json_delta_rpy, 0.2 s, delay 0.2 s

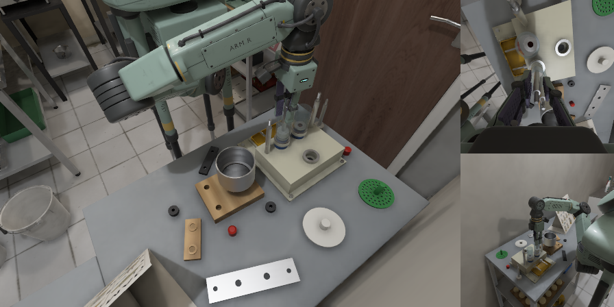R 529 82 184, 0 -1 -100, 98 -20 0, 21. Base. Camera 868 -249 609, -56 27 -78, 50 86 -6

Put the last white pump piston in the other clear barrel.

{"arm": {"position": {"x": 0.0, "y": 0.0, "z": 11.7}, "grip": 0.20}}
